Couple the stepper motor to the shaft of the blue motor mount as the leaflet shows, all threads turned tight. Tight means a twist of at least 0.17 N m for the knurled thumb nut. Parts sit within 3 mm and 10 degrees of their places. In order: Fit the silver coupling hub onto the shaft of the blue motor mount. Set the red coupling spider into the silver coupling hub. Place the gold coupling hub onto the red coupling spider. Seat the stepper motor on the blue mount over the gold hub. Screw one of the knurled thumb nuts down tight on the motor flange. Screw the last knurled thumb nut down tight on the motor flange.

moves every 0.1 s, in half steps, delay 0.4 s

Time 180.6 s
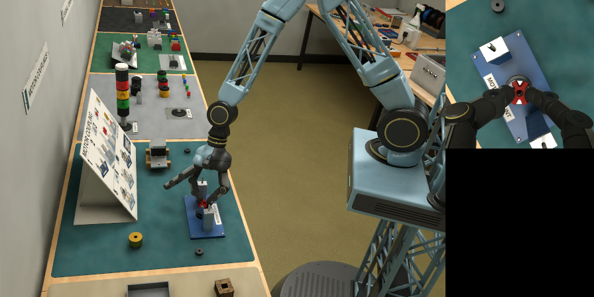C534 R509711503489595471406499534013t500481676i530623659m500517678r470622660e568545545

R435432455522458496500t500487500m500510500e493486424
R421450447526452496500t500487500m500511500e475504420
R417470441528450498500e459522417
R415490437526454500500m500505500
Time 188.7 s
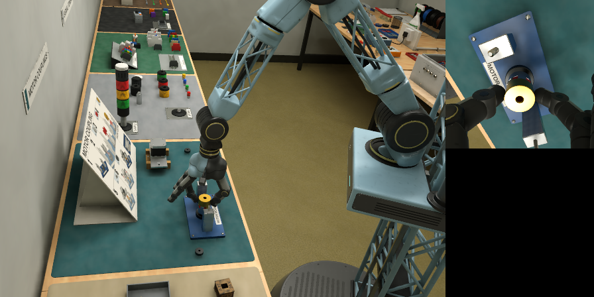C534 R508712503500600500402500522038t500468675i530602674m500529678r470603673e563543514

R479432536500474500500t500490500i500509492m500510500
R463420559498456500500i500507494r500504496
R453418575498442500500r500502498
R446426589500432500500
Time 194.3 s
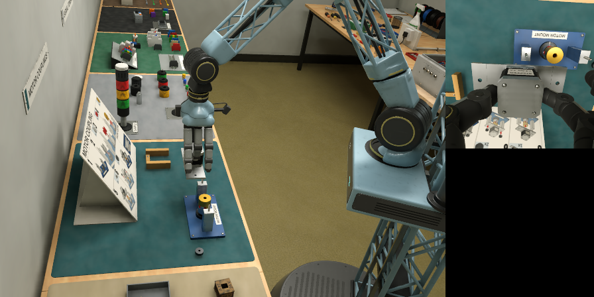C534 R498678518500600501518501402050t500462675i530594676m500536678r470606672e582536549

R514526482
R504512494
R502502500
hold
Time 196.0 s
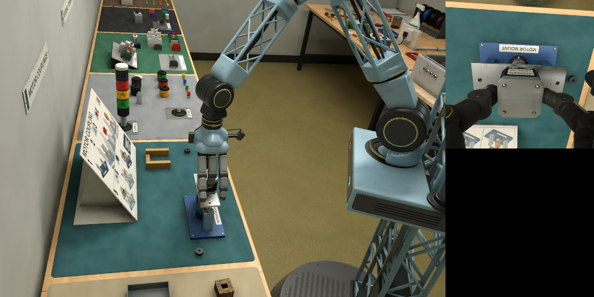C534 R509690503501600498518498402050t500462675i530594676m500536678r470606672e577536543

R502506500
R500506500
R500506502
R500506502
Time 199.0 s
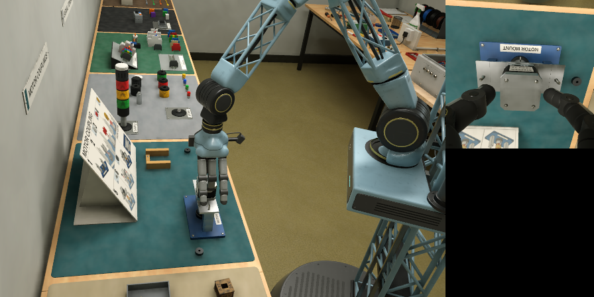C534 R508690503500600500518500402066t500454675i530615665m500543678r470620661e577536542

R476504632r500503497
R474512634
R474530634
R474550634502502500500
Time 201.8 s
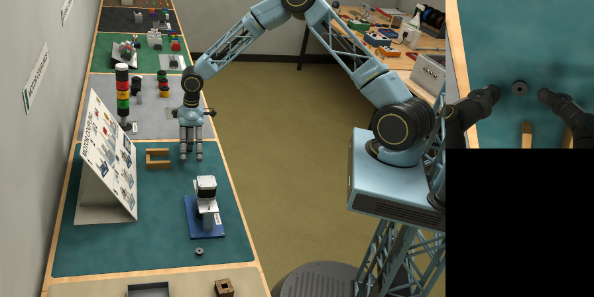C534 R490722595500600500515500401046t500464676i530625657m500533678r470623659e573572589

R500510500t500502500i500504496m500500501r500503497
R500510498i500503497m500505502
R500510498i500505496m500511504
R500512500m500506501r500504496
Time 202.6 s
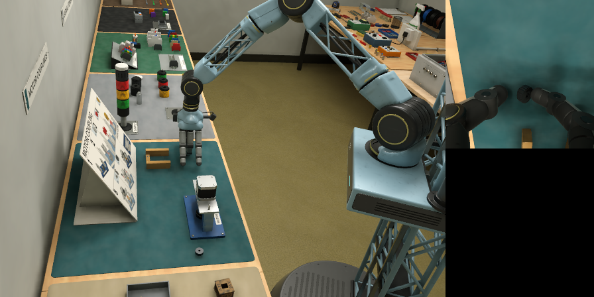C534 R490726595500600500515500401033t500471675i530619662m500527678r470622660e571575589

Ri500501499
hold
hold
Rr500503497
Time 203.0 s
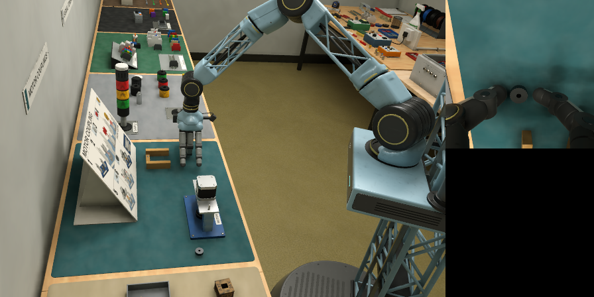C534 R490726595500600501515501401035t500470675i530623658m500528678r470622660e571575589

R500502502t500504500m500497500
Rt500505500m500493500
Rt500505500m500490500
Rt500505500m500495500
Rt500505500m500495500
Rt500505500m500501500
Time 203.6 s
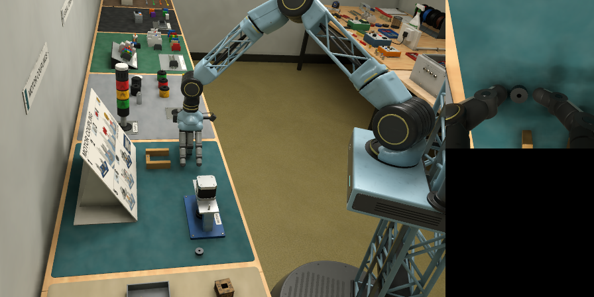C534 R490726595500600501515501401035t500470676i530625657m500528678r470621660e571575589

Rt500502499i500499501m500496499r500503497
Rt500505498i500495504m500490497r500500499
R500492498t500508496i500493506m500484494r500496503
R502478496498502500500t500509497i500493506r500494505
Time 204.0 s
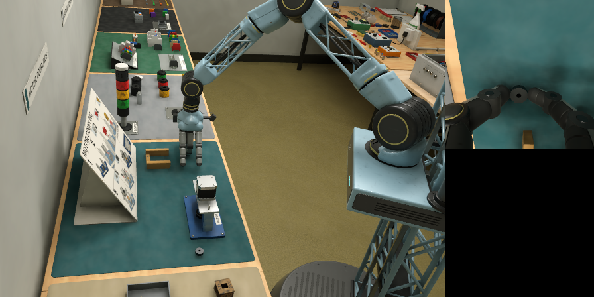C534 R490726595500600501515501401022t500475676i530625657m500521678r470621660e571575589

R504456484498512500500t500510497i500492506m500486495r500494504
R507436468500524500500i500492506r500496503
R509420442500542498500i500492506r500496502
R515414420500558498500i500492505r500494503
R518416402500572498500i500492505r500496502
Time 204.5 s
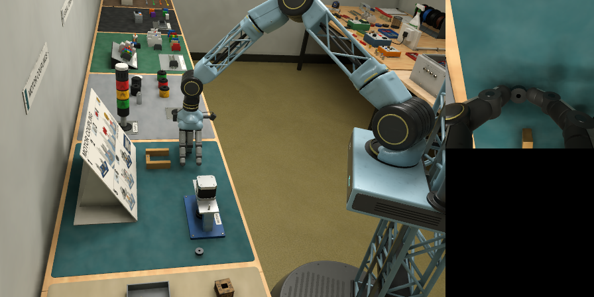C534 R490725595500600500514500401019t500476675i530619662m500519677r470614666e572574589

R520420390500580498500i500493504r500493504
R522432382500578498500i500493504r500492504
R524448380500572498500
R524470380500556498500i500495503r500495503
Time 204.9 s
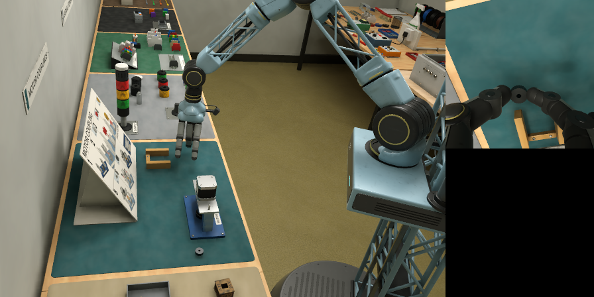C534 R492710584500600500487500401019t500477675i530610669m500519678r470608670e574560579

R522486380498540500500r500495502
R522496380498522498500
R522498382
R522500390
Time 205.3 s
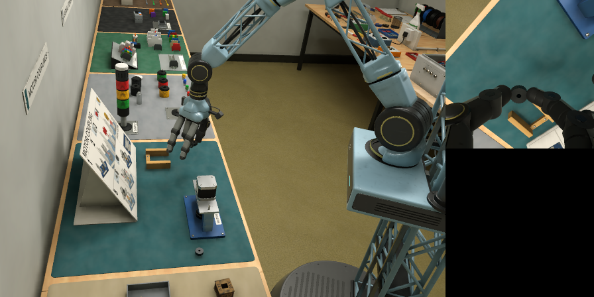C534 R497696561500600501437500422019t500477675i530601674m500519678r470600674e576543557

R520502404
R515504430
R509510452500500500500
R504514476
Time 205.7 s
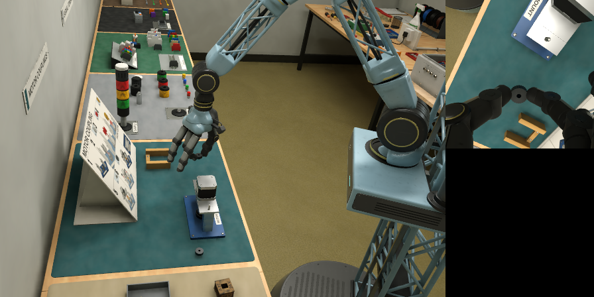C534 R502694537500600500423500436019t500477675i530599675m500519678r470595676e576537542

R502514490
R502510500
hold
hold
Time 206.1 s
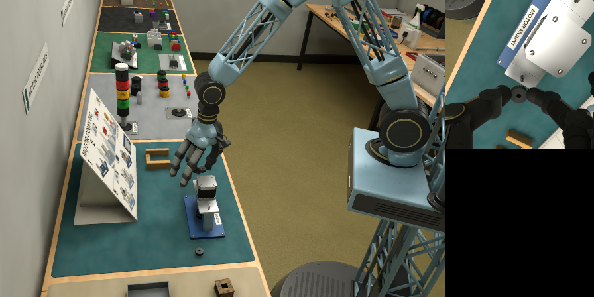C534 R505695522500600500424500435019t500477675i530599675m500519678r470594676e575536534

hold
R500500500
R500504498
R502508496
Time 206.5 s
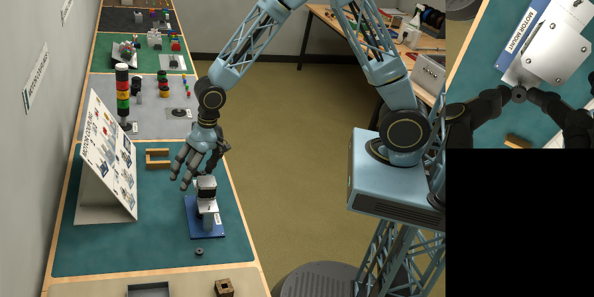C534 R505697520500600500424500436019t500477675i530599675m500519678r470594676e574537533

R502510498
R500510500
R500508500
R500510500
R500510500
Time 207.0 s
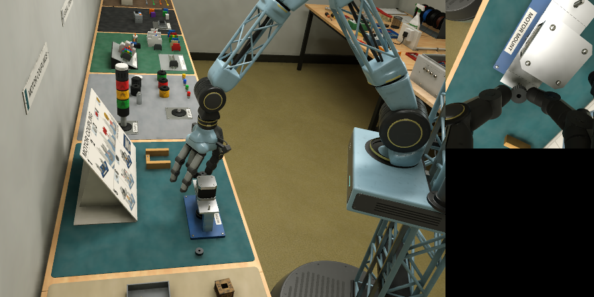C534 R505699519500600500424500436019t500477675i530599675m500519678r470594676e573537533

R500510500
R500510500
R500510500
R500510500
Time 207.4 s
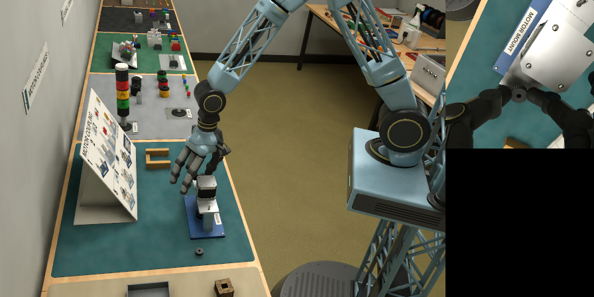C534 R506701519500600500424500436019t500477675i530599675m500519678r470594676e572538533

R500500500
hold
hold
hold
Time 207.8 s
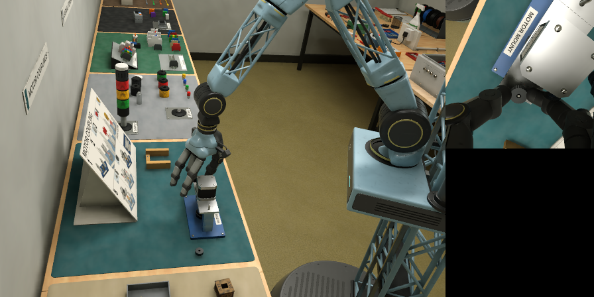C534 R506702519500600500424500436019t500477676i530599675m500519678r470594676e570539533

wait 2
R500502502500514500500t500508497m500487495
R500502502500528500500t500504499m500494498
R500502502500536500500t500499500m500500501
R500502502500538500500m500501500
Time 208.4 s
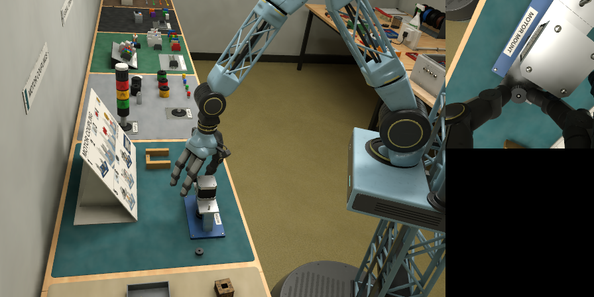C534 R506702519500600500424500436019t500476676i530599675m500519678r470594676e570539533

R500502502500538500500t500499500
R500502500500538500500t500499500m500500499
R500498494500536500500t500498500m500501499
R502496484500534500500t500496500m500502500
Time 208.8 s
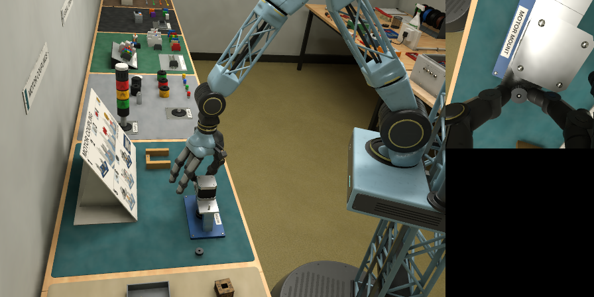C534 R506702519500600500414500448020t500476676i530599675m500520678r470594676e570539531

R506496476502522500500m500502500
R512498472t500498500i500510494m500503500r500511494
R532498485t500501500i500515491m500503500r500517491
R546498505t500501500i500515490r500517491
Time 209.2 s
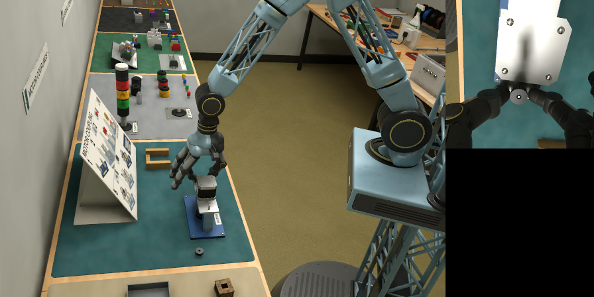C534 R506702519500600500404500473024t500474676i530599675m500521678r470594676e570538527

R528500520i500513490r500519488
R496500524i500511491r500514490
R483502534i500510492
R489500548m500497500
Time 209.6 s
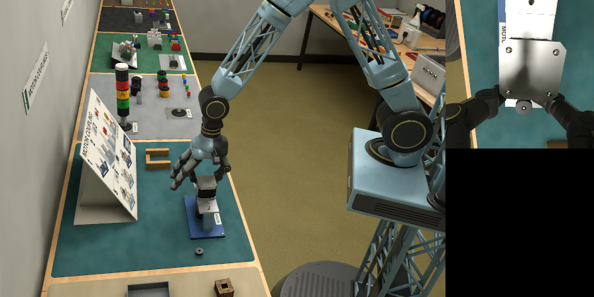C534 R508702514500600501402500482029t500472676i530606671m500524678r470603672e571537522

R507502552m500492499
R509502542m500486498r500501499
R462502515m500484497
R414502489m500485496r500501499
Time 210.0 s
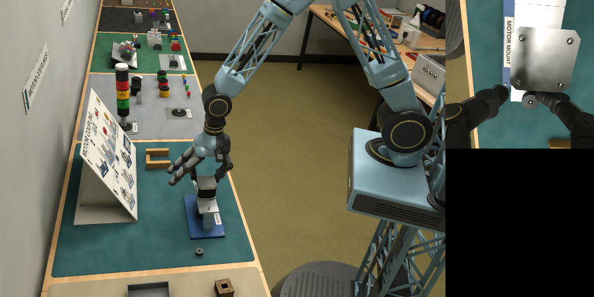C534 R510702519500600500402500481039t500472676i530622659m500534679r470622660e573536524

R430504475m500495498r500502498
R486502472500500500500m500502500r500503497
R515496464m500505501
R509500450r500504496
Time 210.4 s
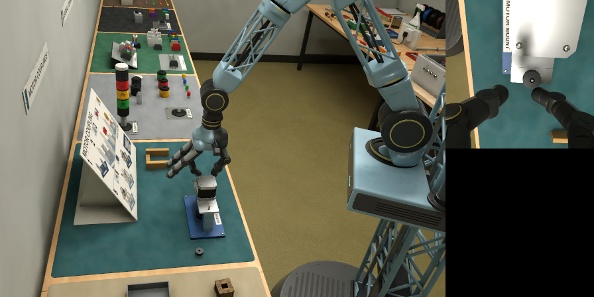C534 R506702525500600500402500482028t500472676i530623658m500524678r470622660e572537529

R489500448t500507499
R487498458t500511498m500501501
R536498487t500514497
R586496513t500512497
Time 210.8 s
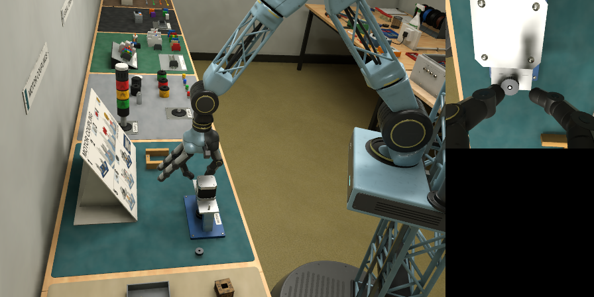C534 R502702520501600500402501482035t500465677i530623658m500524677r470621660e568540526

R572496527t500505498i500501499r500505496
R514498528t500499500
R483504534t500497501r500504497
R489500548t500496501m500496499r500500499
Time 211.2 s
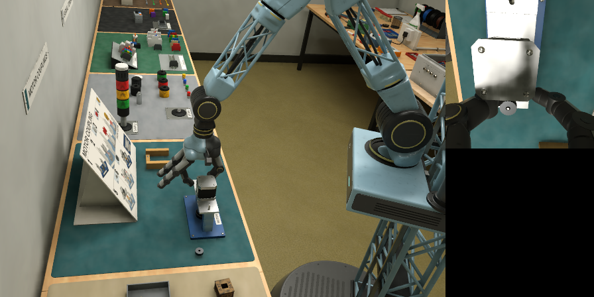C534 R506702514500600501402500482030t500473676i530623658m500526678r470621660e568539522

R509498552m500493498
R511502542m500487497r500499500
R462504513m500484496
R414502489m500485496r500503497
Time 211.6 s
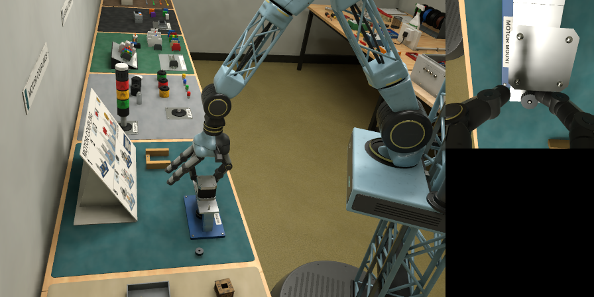C534 R509702519500600500402500481036t500474675i530624657m500534680r470626656e572536524

R428502475m500495498r500503498
R486502472m500502501
R515498464t500503500m500505502r500505496
R509500452r500504496
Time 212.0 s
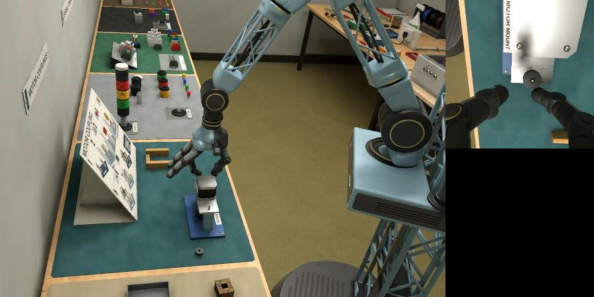C534 R506702525500600500402500482029t500472676i530624657m500524677r470619662e572537529

R489500448t500507499
R489500458t500512497r500502498
R536498487t500514497
R586496513t500513497r500503497
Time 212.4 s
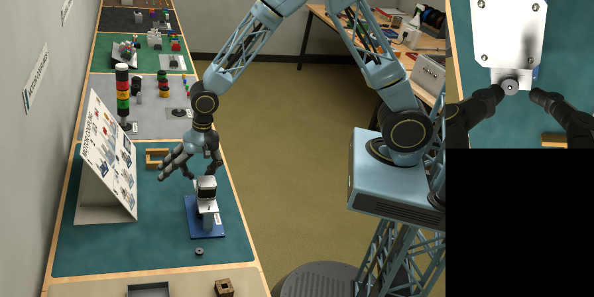C534 R502702520501600500402501482036t500465677i530624657m500524678r470623659e568540526

R570496527t500505499r500504496
R516498528t500499500
R483504534t500496501
R489500548m500497499
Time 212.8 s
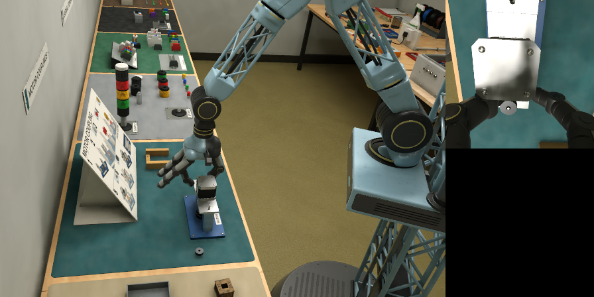C534 R506702514500600501402500482029t500473676i530624657m500525678r470622660e569539522

R509500552m500493498
R509502542m500487497
R462502513m500484496
R414502489m500485497
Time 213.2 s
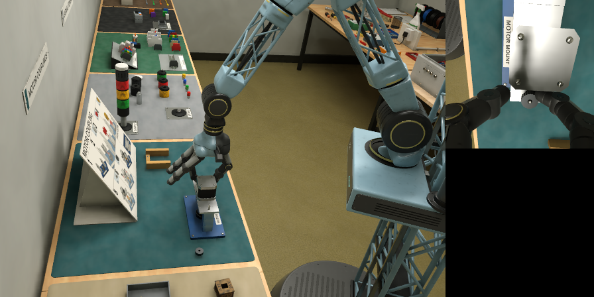C534 R510702519499600500402499481037t500474675i530624657m500534680r470621660e573536524

R430504473m500495499
R484502472m500502501
R515498464m500505501
R509500450t500504499
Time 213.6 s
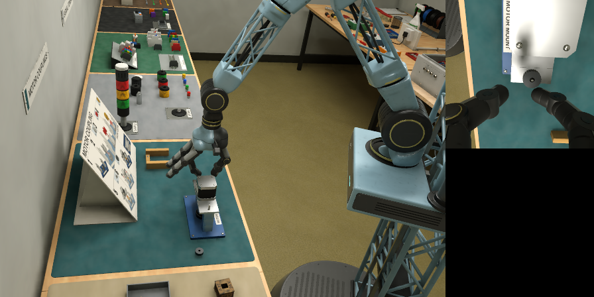C534 R506702525500600500402500482028t500473676i530624657m500524677r470621660e572537529

R491502448
R489500458t500511498
R536498487t500514497
R584496513t500513497
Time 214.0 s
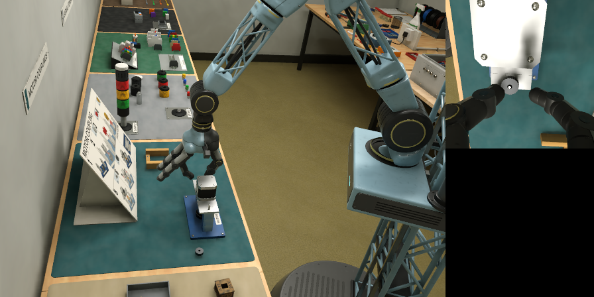C534 R502702520501600500402501482035t500465677i530624657m500524677r470621660e568540526

R570494527t500506498
R516498528t500499500
R485504534t500496501
R489502546m500497500
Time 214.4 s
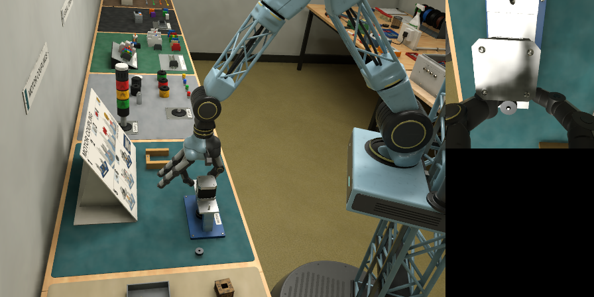C534 R506702514500600501402500482029t500473676i530624657m500525678r470621660e568539521

R509500552m500493499
R509500542m500487498
R462502513m500484497
R414502489m500485497
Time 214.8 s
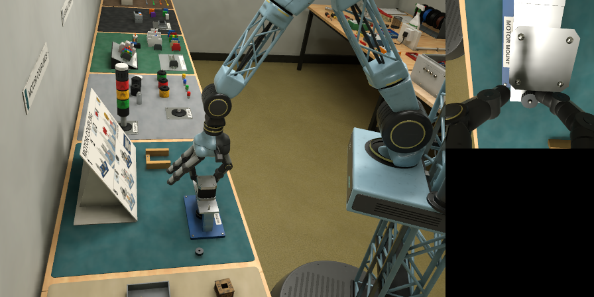C534 R510702519499600500402499481037t500474675i530624657m500534679r470621660e573536524

R430504475m500495499
R486502472m500502500
R515498462m500504501
R509502452m500504501
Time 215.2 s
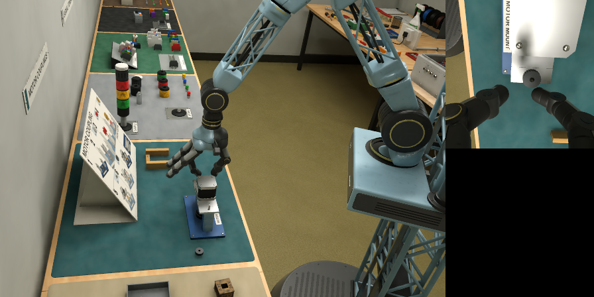C534 R506702525500600500402500482028t500473676i530624657m500524678r470621660e572537528

R489502448t500506499
R483502458t500511498
R510500480t500513497
R540498501t500513497
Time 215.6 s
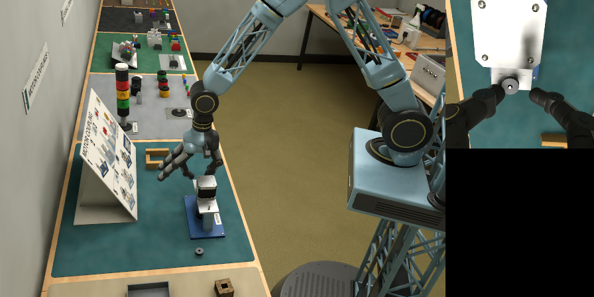C534 R502702520501600501402501482035t500466677i530624657m500524678r470621660e568540526

R542496509
R520498504t500500501
Rt500497501
Rt500496501
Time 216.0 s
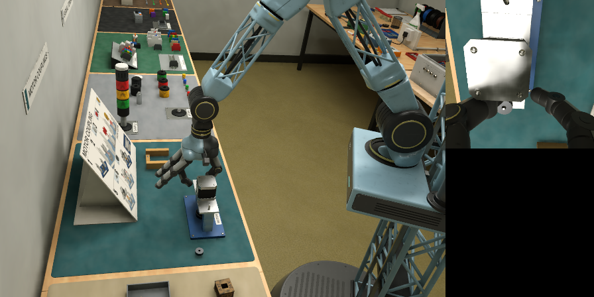C534 R503702513500600501402500482030t500472676i530624657m500525678r470621660e568539521

R504498502
R516500504t500498500
R528500508
R522498518
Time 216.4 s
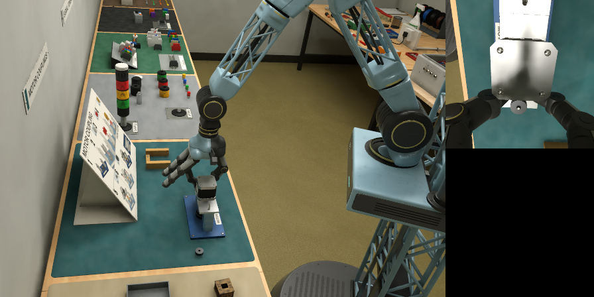C534 R507702514500600500402500482027t500475676i530624657m500525678r470621660e570537522

R505498530
R495500538
R497502546
R511502546m500492498
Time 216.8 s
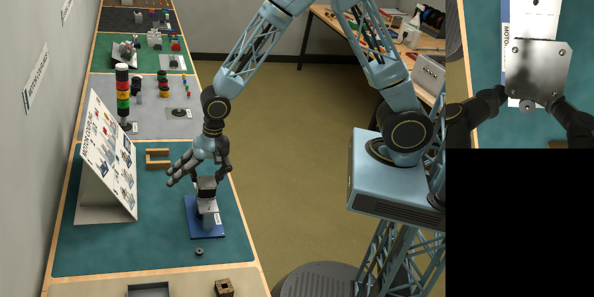C534 R510702515500600500402500482029t500473676i530624657m500525678r470621660e572536522

R511502540m500488497
R472504516m500486497
R432504493m500487497e464530507
R440504475m500497499e470524495
